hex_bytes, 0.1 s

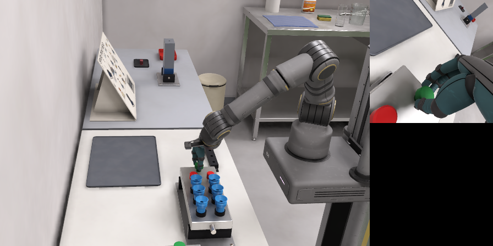R 81 711 1139, 0 100 -1, -20 1 98, 19, tips 14 22 105, 20 52 105, 6 54 105. Base. Camera 812, 2 45 89, 100 -5 0

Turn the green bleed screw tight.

7F88018077F8803AA5F3F7EF806801800800800800800800800800800
